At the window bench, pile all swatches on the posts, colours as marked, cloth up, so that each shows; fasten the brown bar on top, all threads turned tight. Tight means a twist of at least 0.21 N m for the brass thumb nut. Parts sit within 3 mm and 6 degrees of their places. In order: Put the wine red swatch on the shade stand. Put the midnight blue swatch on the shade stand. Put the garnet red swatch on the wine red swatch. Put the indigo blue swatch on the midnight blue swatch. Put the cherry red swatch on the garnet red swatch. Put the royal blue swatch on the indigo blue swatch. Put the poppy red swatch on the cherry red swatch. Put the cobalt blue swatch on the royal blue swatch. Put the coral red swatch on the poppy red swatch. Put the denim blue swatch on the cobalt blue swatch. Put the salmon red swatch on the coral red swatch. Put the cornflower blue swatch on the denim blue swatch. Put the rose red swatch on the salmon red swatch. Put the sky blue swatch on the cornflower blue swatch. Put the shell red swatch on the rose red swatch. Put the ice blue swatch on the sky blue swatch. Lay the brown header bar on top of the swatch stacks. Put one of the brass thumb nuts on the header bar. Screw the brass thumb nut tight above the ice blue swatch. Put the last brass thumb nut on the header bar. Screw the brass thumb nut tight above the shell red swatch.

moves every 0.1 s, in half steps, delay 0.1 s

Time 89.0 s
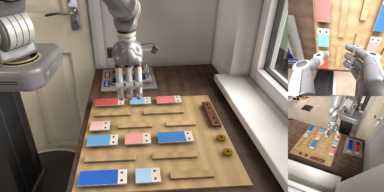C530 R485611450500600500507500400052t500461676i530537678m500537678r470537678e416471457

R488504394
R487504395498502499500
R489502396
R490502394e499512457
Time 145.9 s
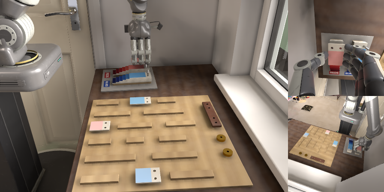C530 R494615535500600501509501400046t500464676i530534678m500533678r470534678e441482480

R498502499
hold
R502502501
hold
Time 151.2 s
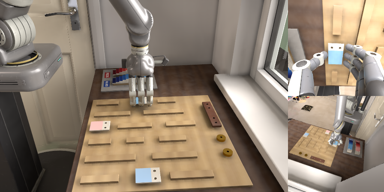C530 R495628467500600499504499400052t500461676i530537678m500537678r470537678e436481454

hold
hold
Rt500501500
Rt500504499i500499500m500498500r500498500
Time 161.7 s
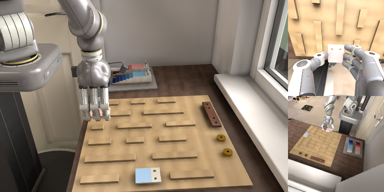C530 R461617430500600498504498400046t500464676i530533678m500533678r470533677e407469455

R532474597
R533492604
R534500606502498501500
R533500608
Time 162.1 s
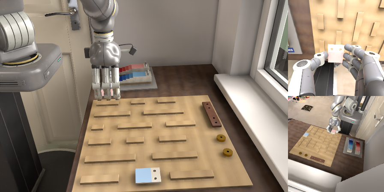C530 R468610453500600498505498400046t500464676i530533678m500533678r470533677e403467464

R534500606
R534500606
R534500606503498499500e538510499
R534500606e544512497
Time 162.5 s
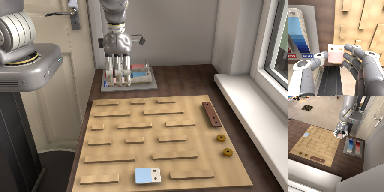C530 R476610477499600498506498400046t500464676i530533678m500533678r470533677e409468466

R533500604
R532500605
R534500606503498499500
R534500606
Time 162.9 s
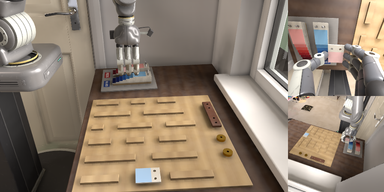C530 R483610500499600499506499400046t500464676i530533678m500533678r470533677e420471467

R535500605
R533500604501498498500
R533500604e556530532
R528506588
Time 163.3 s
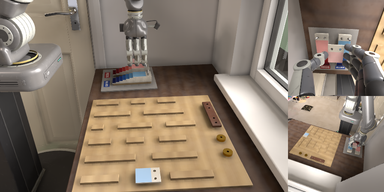C530 R491610523500600499508499400046t500464676i530533678m500533678r470533677e432477474

R518518558
R509520531
R504510511
hold
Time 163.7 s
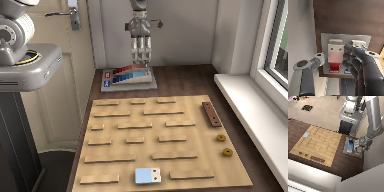C530 R495613535500600499508499400046t500464676i530533678m500533678r470533677e441482479

hold
hold
R501508498502498501500
R501516498
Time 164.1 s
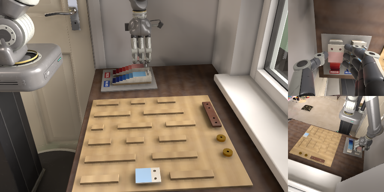C530 R495613535500600500508500400046t500464676i530533678m500533678r470533677e441482479

R501514498502498501500
hold
hold
R501500498
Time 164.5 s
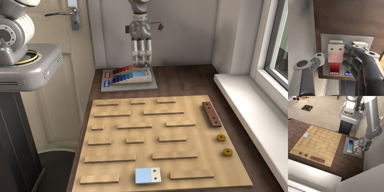C530 R495616535499600501509501400046t500464676i530533678m500533678r470533677e443483479

R502502501
hold
R499510502
R498520499
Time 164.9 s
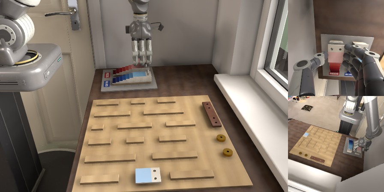C530 R495616535499600501509501400046t500464676i530533678m500533678r470533677e443484479

R498516499
R498506499
R501500498
hold
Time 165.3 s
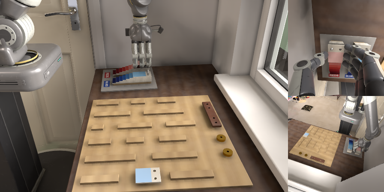C530 R495619535500600501509501400046t500464676i530533678m500533678r470533677e445485480

R502502501
hold
R500510500
R498516499
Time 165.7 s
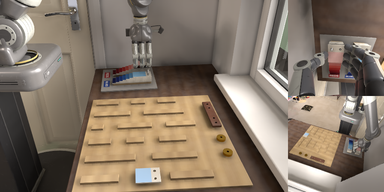C530 R495619535499600501509501400046t500464676i530533678m500533678r470533677e445485480

R498514499
hold
hold
Rt500504499i500499500m500498499r500499500
Rt500501500m500499500
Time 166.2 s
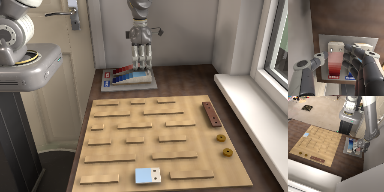C530 R495622535499600501509501400046t500464676i530533678m500533678r470533677e446486480

Rt500499500i500501500m500501500r500501500
Rt500498500i500502500m500502500r500502500
Rt500498500i500502500m500502500r500502500
hold
R500496500i500501500m500502500
R500480500i500501500r500501500
R500460496i500501500
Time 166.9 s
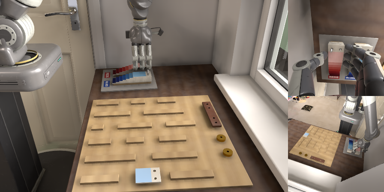C530 R495621535499600501509501400051t500461676i530536678m500536678r470535678e446486480

R500444473r500501500
R503442445i500501500
R503464419e463476457
R503490399499500502500e472484453
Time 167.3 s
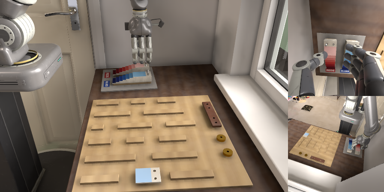C530 R495610527500600501509501400052t500461676i530536678m500537678r470536678e438480476

R503504390e475486456
R503504392e474488462
R503504392499502502500e475488465
R503502390e477492466
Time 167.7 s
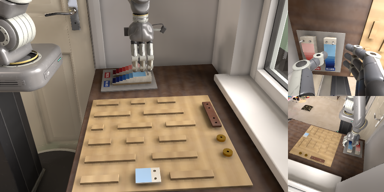C530 R496610503499600501509501400052t500461676i530537678m500537678r470536678e432476466

R503502390498502499500e478492467
R502502389e480494468
R503504392e487498469
R504504393497502501500e489500468
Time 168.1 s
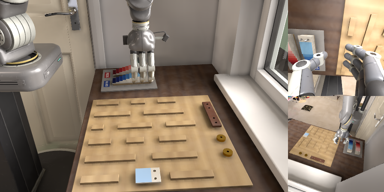C530 R496610478500600501508501400052t500461676i530537678m500537678r470536678e427475459

R503502392
R503502390
R503502390
R503502392498502499500
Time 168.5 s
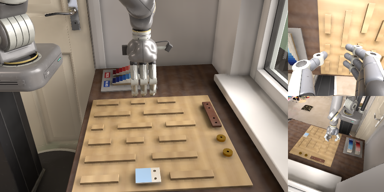C530 R497611457499600500507500400052t500461676i530537678m500537678r470536678e424475452

R503502392
R503502392
R503504392499502502500e501516453
R503504392e500520451
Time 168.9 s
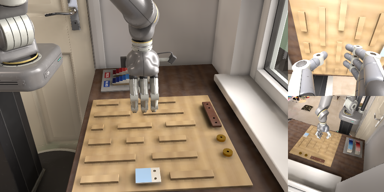C530 R497612430500600500506500400052t500461676i530537678m500537678r470536678e424477444

R503502390498502499500e501520453
R503502392
R503502392
R503504392
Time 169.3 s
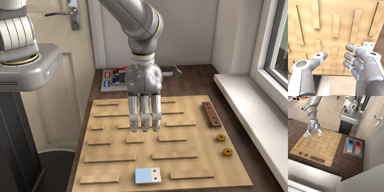C530 R498612409500600499505499400052t500461676i530537678m500537678r470536678e424482433

R504502393498502499500
R504504393
R502516398e508540448
R501530409e509544446
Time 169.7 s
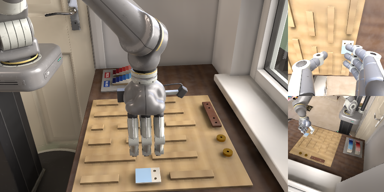C530 R499613382500600499504499400052t500461676i530537678m500537678r470536678e426488423

R502540443
R502544479
R501538498
R499526502
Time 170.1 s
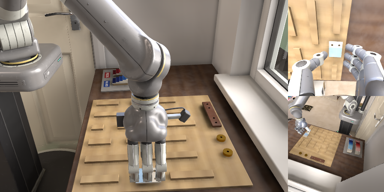C530 R499621372499600499504499400052t500461676i530537678m500537678r470536678e428497414

R499514502
hold
hold
hold
R502510501
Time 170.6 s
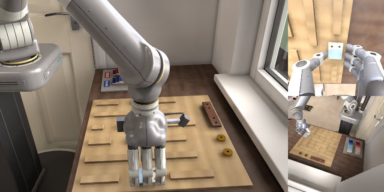C530 R499625372500600499504499400052t500461676i530537678m500537678r470536678e429498413

R501520503
R501522503
R500520500
R500512500
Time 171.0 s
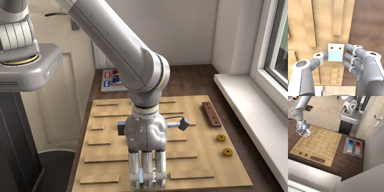C530 R499628372500600499504499400052t500461676i530537678m500537678r470536678e431499412

R500504500
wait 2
Rt500501500
Rt500504500i500498500m500498500r500499500
Rt500505499r500498500
Ri500497499m500497499
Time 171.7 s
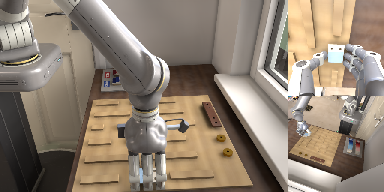C530 R499629372500600499504499400052t500462676i530537678m500536678r470536678e431500412

Rt500505499r500498500
Ri500498500m500498500r500498500
R501498498
R501490498
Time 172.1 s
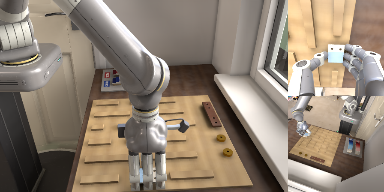C530 R499629372500600499504499400048t500464675i530534677m500534677r470534678e431500412

R499468502t500504500i500498500m500498500
R499442506r500498500
R500428522m500497500
R498428548i500497500r500497500e476454539
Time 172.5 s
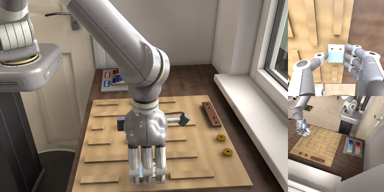C530 R499623373500600499504499400047t500464676i530534678m500534678r470534678e429496415

R498444575t500504499e478454545
R497470595e485460548
R499490605e492468547
R499498605502498501500
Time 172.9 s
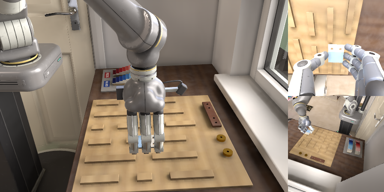C530 R498611388500600498504498400046t500464676i530534678m500534678r470534678e424486425

R497498604
R498498606
R498500606
R497500604
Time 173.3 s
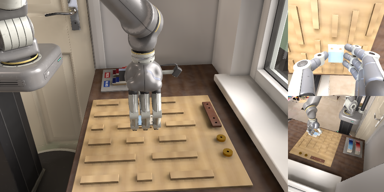C530 R498610408500600499505499400046t500464676i530534678m500534678r470534678e424480435

R497500604502498501500e498486535
R497498606e499488533
R497500606e501488534
R499500605e503490535
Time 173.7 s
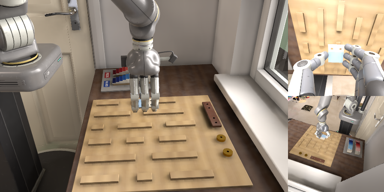C530 R498610434500600499506499400046t500464676i530534678m500534678r470534678e423477444

R499500605e505494534
R497498606502498501500
R498498606
R497500604
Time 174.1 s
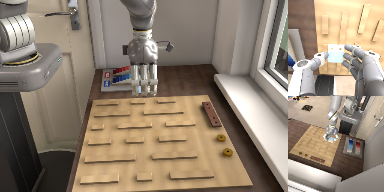C530 R497610458500600499507499400046t500464676i530534678m500534678r470534678e424475452

R497500604
R499500605
R499500605500498500500e519506525
R497500604e522506524
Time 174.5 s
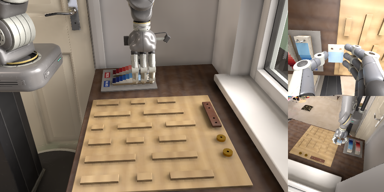C530 R497610481500600499507499400046t500464676i530534678m500534678r470534678e427475460

R497500604
R499500605503498499500
R497508586
R497518555
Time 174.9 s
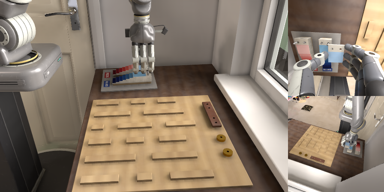C530 R497610504500600499508499400046t500464676i530534678m500534678r470534678e433477467

R500518527
R500510509
hold
hold
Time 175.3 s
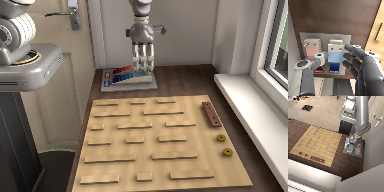C530 R497613512500600499508499400046t500464676i530534678m500534678r470534678e436479470

hold
R500508500
R499516502
R499514502500502500500
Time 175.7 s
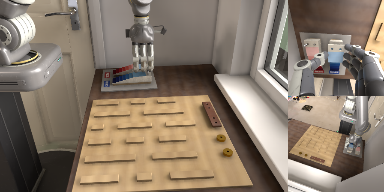C530 R497614512500600500508500400046t500464676i530534678m500534678r470534678e437479470

hold
R501500498
hold
hold
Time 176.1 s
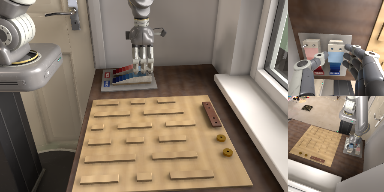C530 R496616512500600500507500400046t500464676i530534678m500534678r470534678e438480470

R499502502
R499512502
R500520500
R500514500
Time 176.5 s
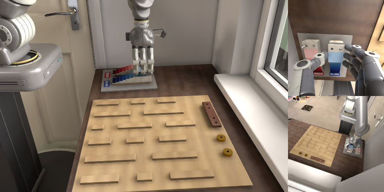C530 R496617513500600500508500400046t500464676i530534678m500534678r470534678e439480470

R498504499
R499500497
R501502498
R502502501
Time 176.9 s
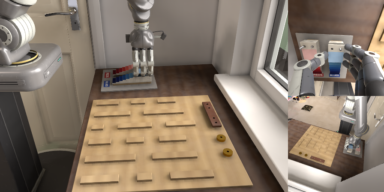C530 R496619512500600500508500400046t500464676i530534678m500534678r470534678e440481470

R501502503
R500510500
R498516499
R498512499
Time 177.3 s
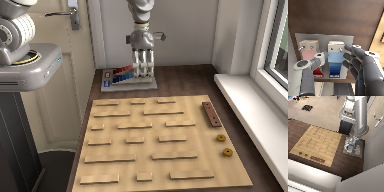C530 R497621512500600500508500400046t500464676i530534678m500534678r470534678e440481471

R500504500
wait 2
Rt500502500i500499500m500499500r500499500
Rt500499500i500499500m500499500r500499500
Rt500498500i500502500m500502500r500502500
Rt500498500i500503500m500503500r500503500
hold
Rr500501500
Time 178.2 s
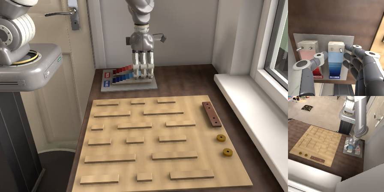C530 R496622512500600500508500400051t500462676i530536678m500536678r470536678e441482471

R500490500
R500472500
R505454494e476486486
R512438486
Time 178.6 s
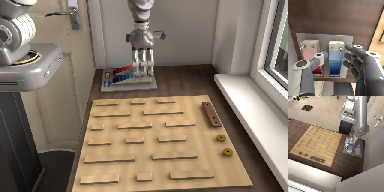C530 R496619513500600500507500400052t500462676i530537678m500537678r470537678e440481471

R518444478
R522470473
R521492477
R511500487
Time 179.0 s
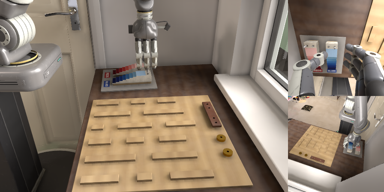C530 R501608507500600500508500400052t500462676i530537678m500537678r470537678e434478467

hold
hold
Rt500497501i500504501m500502500r500505501
Rt500484504i500520502m500515503r500520502
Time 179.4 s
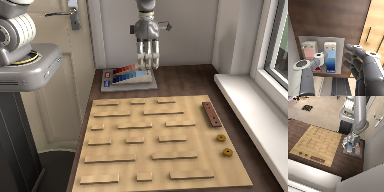C530 R501608507500600500508500400052t500462676i530537678m500537678r470537678e435478467

Rt500464505i500551500m500534504r500551500
Rt500454500i500567488m500544500r500567488
Rt500460496i500556482m500537496r500556482
Rt500475494r500531484
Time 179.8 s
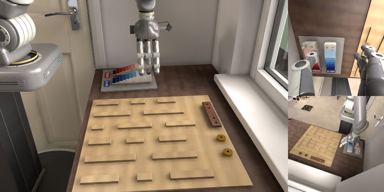C530 R501608507500600500508500400129t500424681i530597675m500576682r470597675e435478467

Rt500489496i500516489r500516489
Ri500510492r500512491
Rt500498499i500508493
R506500492
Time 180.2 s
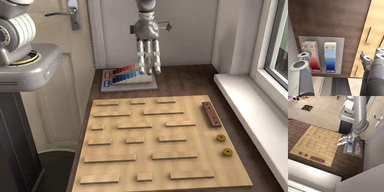C530 R501608507500600500508500400152t500408676i530621660m500590678r470622659e435478467

R518500478
R537502458i500503497
R553506439
R562506428
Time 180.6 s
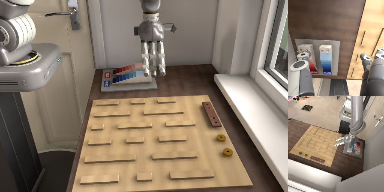C530 R506608502500600500508500400152t500407676i530622659m500590678r470624657e436479465

R565506423500502500500
R565506423e533528465
R565506423e534530463
R565506423498502499500e534532468
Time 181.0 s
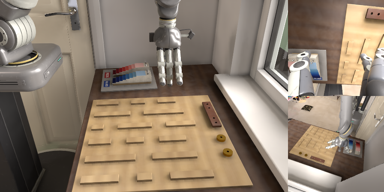C530 R521610483499600500507500400152t500407676i530622659m500590678r470624657e443485458

R567506424
R566506426
R566506421500502500500
R565506423
